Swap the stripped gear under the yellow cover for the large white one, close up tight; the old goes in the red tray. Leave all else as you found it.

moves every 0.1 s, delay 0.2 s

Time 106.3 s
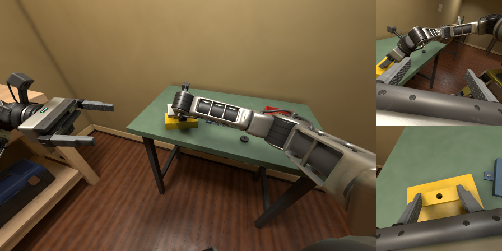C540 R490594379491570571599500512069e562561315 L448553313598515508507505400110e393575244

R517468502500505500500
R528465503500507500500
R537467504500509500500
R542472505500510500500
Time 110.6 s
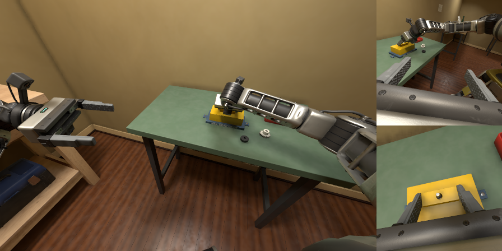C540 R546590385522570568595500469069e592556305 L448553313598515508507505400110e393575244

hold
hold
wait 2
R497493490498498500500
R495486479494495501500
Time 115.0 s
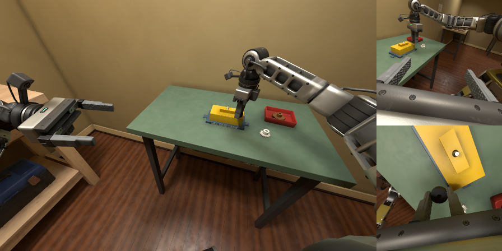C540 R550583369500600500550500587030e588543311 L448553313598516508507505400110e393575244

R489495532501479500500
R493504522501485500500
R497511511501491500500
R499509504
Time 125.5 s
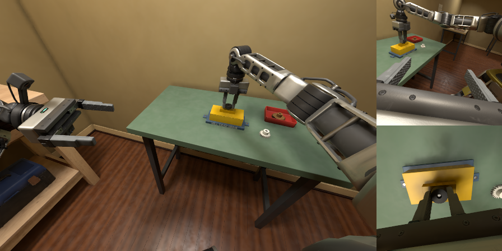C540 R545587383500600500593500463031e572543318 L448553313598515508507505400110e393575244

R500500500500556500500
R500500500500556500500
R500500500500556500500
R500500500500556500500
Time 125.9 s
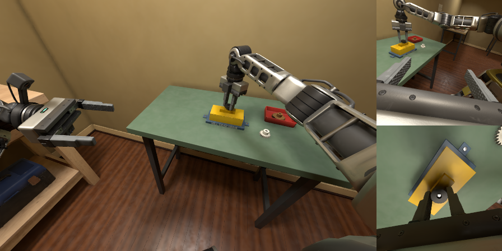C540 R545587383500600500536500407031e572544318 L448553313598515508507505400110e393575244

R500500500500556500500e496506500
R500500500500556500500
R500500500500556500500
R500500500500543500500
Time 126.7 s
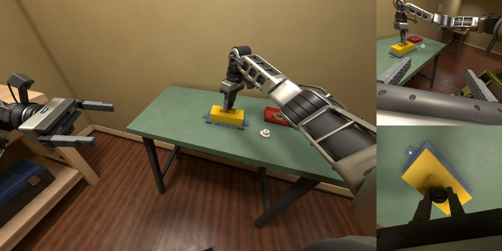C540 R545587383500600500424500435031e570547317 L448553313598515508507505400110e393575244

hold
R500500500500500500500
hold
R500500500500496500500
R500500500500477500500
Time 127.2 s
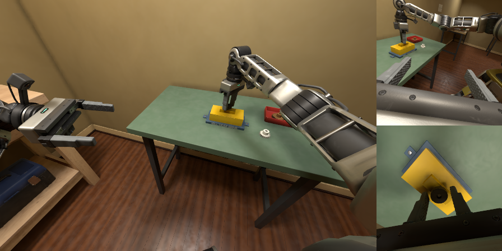C540 R545587383500600500424500435044e570547317 L448553313598515508507505400110e393575244

R501500500500457500500
R501499500500447500500
R500499500500444500500
R499500500500444500500
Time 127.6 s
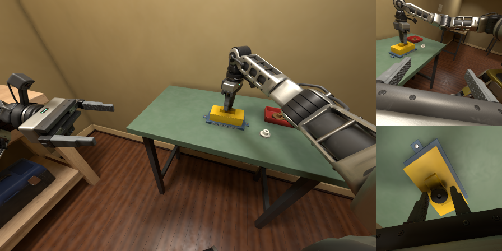C540 R545587383500600500458500409044e571546317 L448553313598515508507505400110e393575244

R499501500500444500500
R500500500500444500500
R500499500500444500500
R500500500500445500500
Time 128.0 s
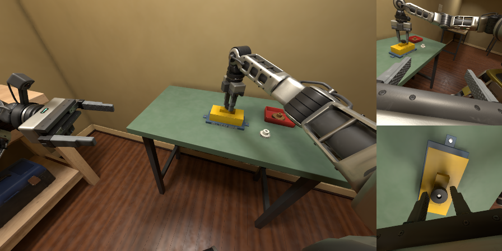C540 R545587383500600500548500412044e572544318 L448553313598515508507505400110e393575244

R500500500500445500500
R500500500500444500500
R500500500500444500500
R500500500500444500500
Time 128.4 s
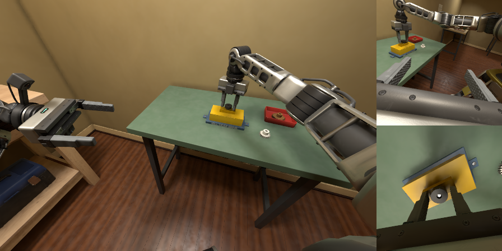C540 R545587383500600500597500475044e572543318 L449553313598515508507505400110e393575244

R500500501500444500500
R500500500500444500500
R500500500500444500500
R501500500500444500500
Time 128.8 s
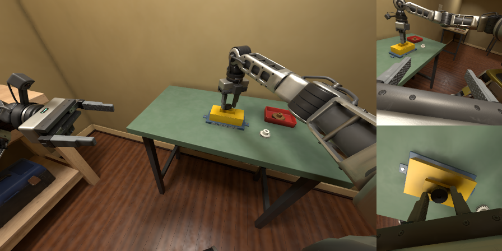C540 R545587383500600500584500554044e573541318 L448553313598515508507505400110e393575244

R500500500500445500500
R500500500500445500500
R500500500500444500500
R500500500499444500500
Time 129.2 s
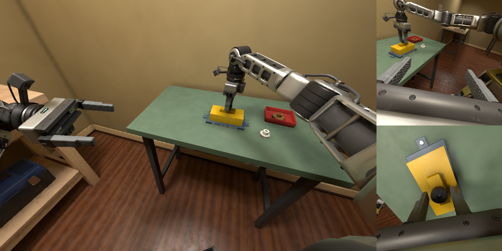C540 R545587383500600500528500596044e574540318 L448553313598515508507505400110e393575244

R500500500499444500500
R500500500500444500500e500501500
R500500500500444500500
R500500500500444500500
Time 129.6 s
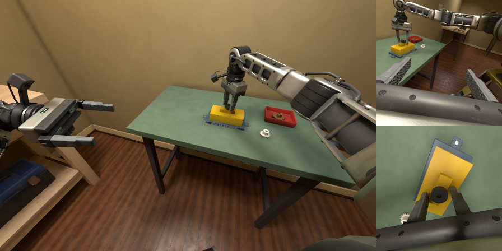C540 R545587384500600500448500586044e573539318 L448553313598515508507505400110e393576244

R500499500500445500500
R500500500500445500500
R500500500500448500500
R500500500500467500500
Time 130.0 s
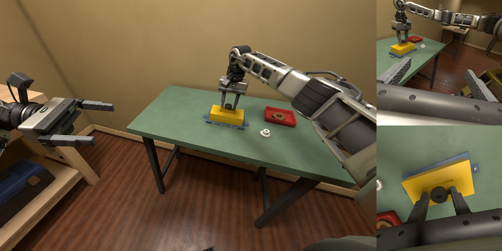C540 R545586383500600500402500521044e574539318 L449553313598515508507505400110e393575244

R500500500500487500500
hold
hold
R500500500500501500460
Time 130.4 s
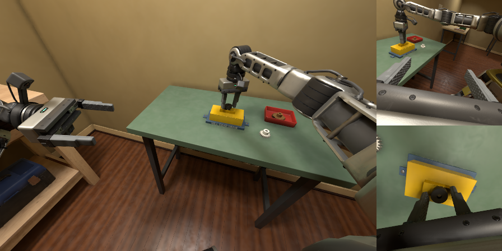C540 R545586383500600500402500480044e574538318 L448553313598515508507505400110e393575244

R500500500500501500460
R500500500500500500471
hold
R500500500500504500500
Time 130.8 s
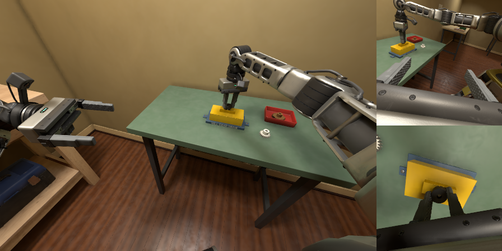C540 R545586383500600500402500481029e574538318 L448553313598515508507505400110e393575244

R500500500500523500500
R500500500500544500500
R500500500500554500500
R500500500500555500500
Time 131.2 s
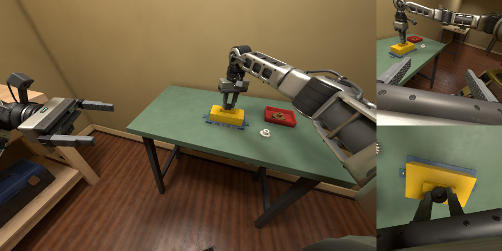C540 R545586383500600500400500504029e574538318 L448553313598515508507505400110e393575244

R500500500500555500500
R500500500500556500500
R500500500500556500500
R500500500500556500500
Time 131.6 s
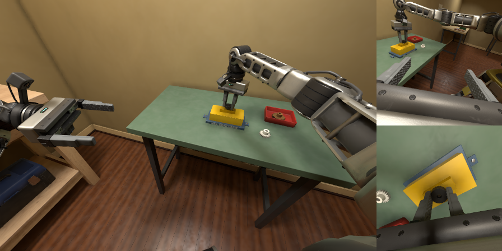C540 R545587383500600500434500575029e573539318 L448553313598515508507505400110e393575244

R500500500500556500500
R500500500500556500500
R500500500500556500500e497506501
R500500500500556500500
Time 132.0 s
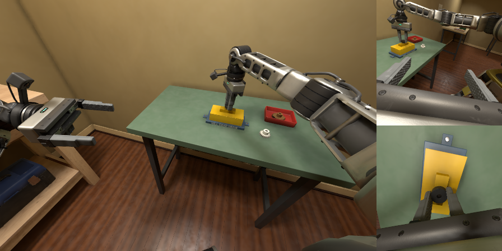C540 R545587383500600500521500598029e573540318 L448553313598515508507505400110e393575244

R500500500500556500500
R500500500500556500500
R500500500500556500500
R500500500500556500500
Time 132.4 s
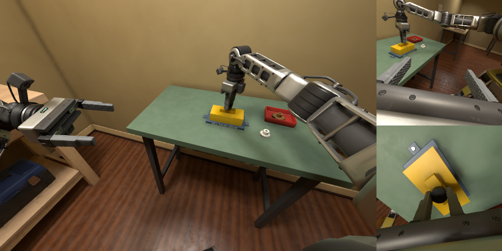C540 R545587383500600500580500560029e573542318 L448553313598515508507505400110e393575244

R500500500500556500500
R500500500500556500500
R500500500500556500500
R500500500500556500500
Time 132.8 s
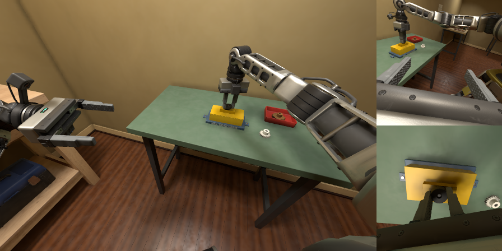C540 R545587383500600500598500482029e572543318 L448553313598515508507505400110e393575244

R500500500500556500500
R500500500500556500500
R500500500500556500500
R500500500500556500500
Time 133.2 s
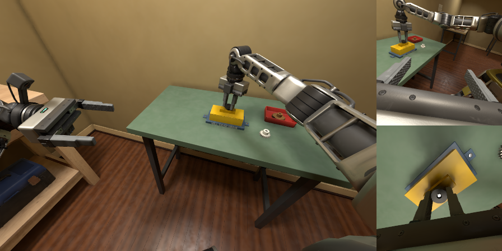C540 R545587383500600500545500411029e572544318 L448553313598515508507505400110e393575244

R500500500500556500500
R500500500500556500500
R500500500500556500500
R500500500500552500500
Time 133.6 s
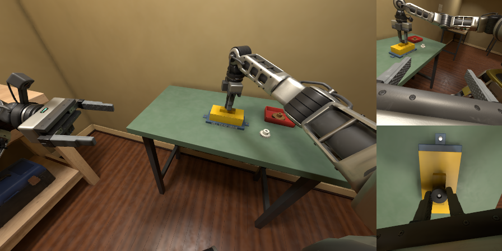C540 R545587383500600500474500403029e571545317 L448553313598515508507505400110e393575244

R500500500500533500500
hold
R500500500500502500500
hold
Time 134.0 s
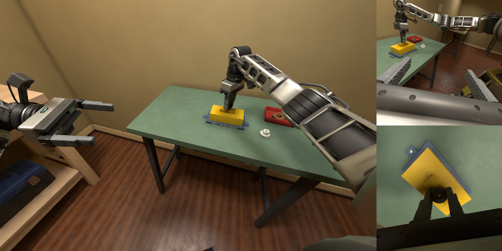C540 R545587383500600500424500435029e571546317 L448553313598515508507505400110e393575244

hold
R500500500500500500515
hold
hold
hold
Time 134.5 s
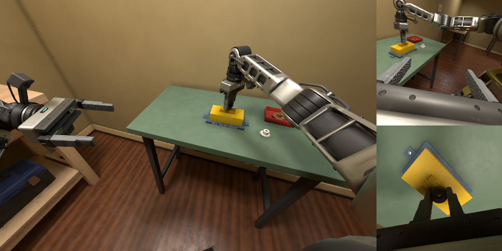C540 R545587383500600500424500435044e571546317 L448553313598515508507505400110e393575244

R500500500500496500500
R500500500500477500500
R500500500500456500500e500500500
R500500500500446500500
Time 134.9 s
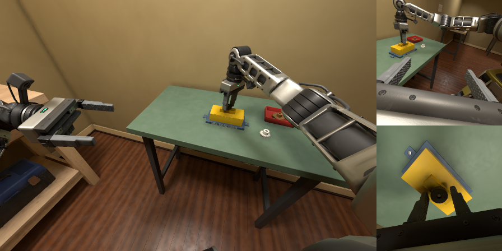C540 R545587383500600500428500430044e571546317 L448553313598515508507505400110e393575244

R500501500500444500500
R501500500500444500500
R500500500500444500500
R500500500500444500500
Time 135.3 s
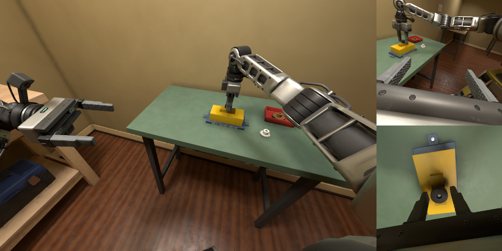C540 R545587384500600500498500400044e571545317 L448553313598515508507505400110e393575244

R500500500500445500500
R500499500500445500500
R500500500500444500500
R500500500500444500500
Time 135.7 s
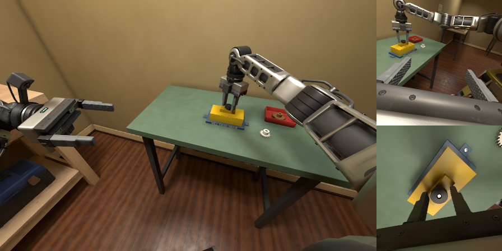C540 R545587383500600500572500430044e572543318 L449553313598515508507505400110e393575244

R500500500500444500500
R500500500500444500500
R500500500500444500500
R500500500500444500500
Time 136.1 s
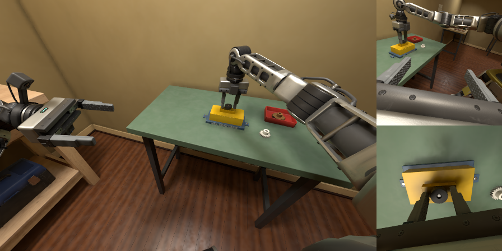C540 R545587383500600500600500506044e573542318 L448553313598515508507505400110e393575244

R500500500500444500500
R500500500500444500500
R500500500500444500500
R500500500500444500500
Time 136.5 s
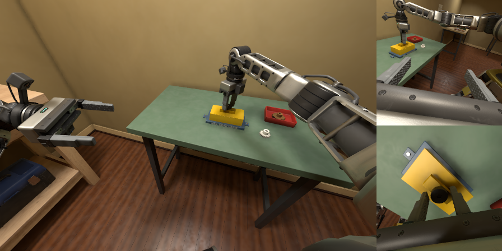C540 R545587383501600500564500577044e573541318 L448553313598515508507505400110e393575244

R500500500500444500500
R500500500500444500500
R500500500500444500500
R500500500499444500500
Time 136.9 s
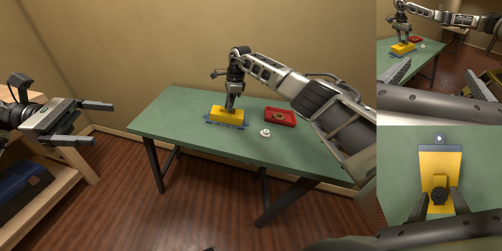C540 R545587383500600500476500597044e574540318 L448553313598515508507505400110e393575244

R500500500499445500500
R500500500500445500500
R501499500500444500500
R500500500500444500500
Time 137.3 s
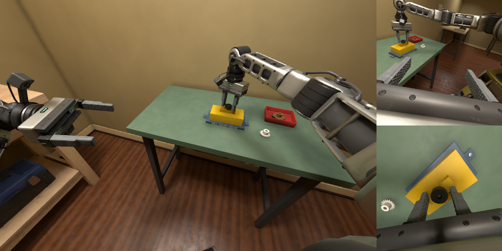C540 R545587383500600500418500558044e574539318 L448553314598515508507505400110e393575244

R499500500500448500500
R500500500500467500500
R501500500500487500500
hold
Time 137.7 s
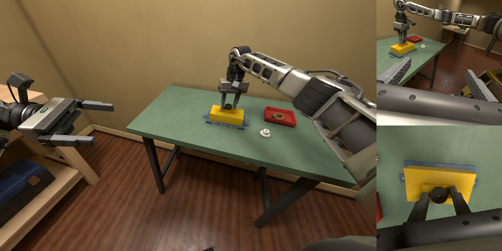C540 R545587383500600500401500485044e574538318 L448553313598515508507505400110e393575244

hold
R500500500500501500460
R500500500500501500460
R500500500500500500461
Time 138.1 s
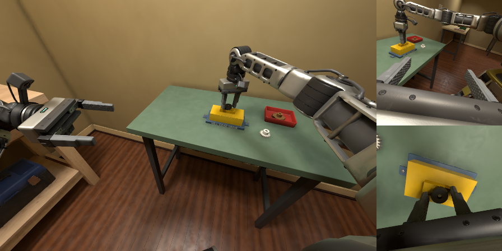C540 R545587383500600500402500480044e574538318 L448553313598515508507505400110e393575244

hold
R500500500500504500500
R500500500500523500500
R500500500500543500500
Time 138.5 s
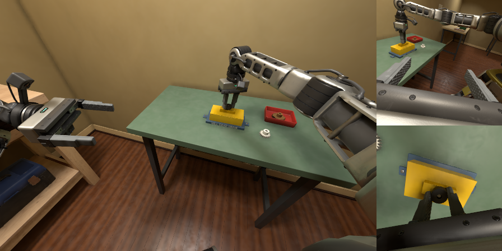C540 R545587383500600500402500481031e574538318 L448553313598515508507505400110e393575244

R500500500500554500500e498505501
R500500500500556500500
R500500500500556500500
R500500500500556500500
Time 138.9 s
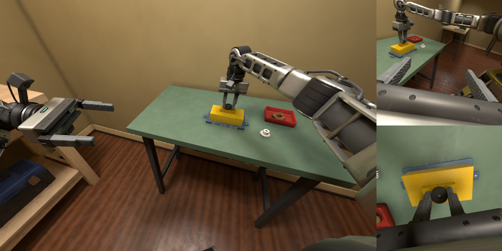C540 R545587383500600500409500542031e574539318 L449553313598515508507505400110e393575244

R500500500500556500500
R500500500500556500500
R500500500500556500500
R500500500500556500500
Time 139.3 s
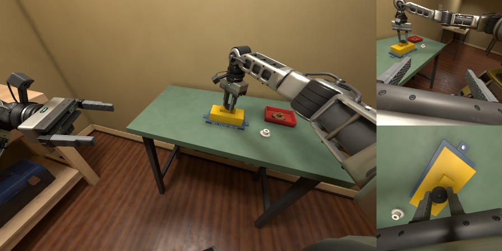C540 R545587383500600500469500595031e573540318 L448553313598515508507505400110e393575244

R500500500500556500500
R500500500500556500500
R500500500500556500500
R500500500500556500500
